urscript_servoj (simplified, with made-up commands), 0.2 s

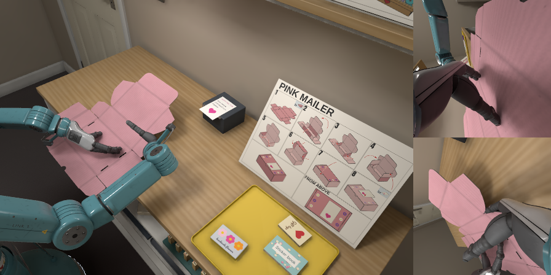R joints 43 12 -1 69 73 -87 78, 590 -117 907, -5 99 12, 42 13 -90, 96, tips 15 -12 123, 21 109 123, 4 108 125. L joints 38 19 -58 108 13 -48 -39, 515 -30 839, 79 -2 -61, 1 100 -2, 96, tips 13 13 123, 17 -106 124, 4 -106 126. Torso joints 265. Base. Camera 240 -815 1630, 49 51 -71, 72 -69 0
right: servoj([0.7553, 0.2057, -0.0144, 1.2063, 1.2665, -1.5187, 1.3669])
right: rq_move(0)
right: set_thumb([0.015, -0.012, 0.123])
right: set_index([0.021, 0.109, 0.123])
right: set_middle([0.004, 0.108, 0.125])
left: servoj([0.6707, 0.3335, -1.0120, 1.8831, 0.2208, -0.8295, -0.6731])
left: rq_move(0)
left: set_thumb([0.013, 0.013, 0.123])
left: set_index([0.017, -0.106, 0.124])
left: set_middle([0.004, -0.106, 0.126])
set_torso([0.265])
set_base([0.000, 0.000, 0.0000])

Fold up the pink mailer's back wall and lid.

right: servoj([0.7591, 0.2203, -0.0368, 1.2351, 1.2925, -1.5024, 1.3650])
right: set_index([0.021, 0.106, 0.124])
right: set_middle([0.004, 0.106, 0.125])
left: servoj([0.6660, 0.3275, -1.0192, 1.8568, 0.2130, -0.8272, -0.6747])
left: set_thumb([0.015, 0.012, 0.123])
left: set_index([0.021, -0.106, 0.124])
left: set_middle([0.004, -0.106, 0.125])
set_torso([0.264])
set_base([0.000, 0.000, -0.0002])
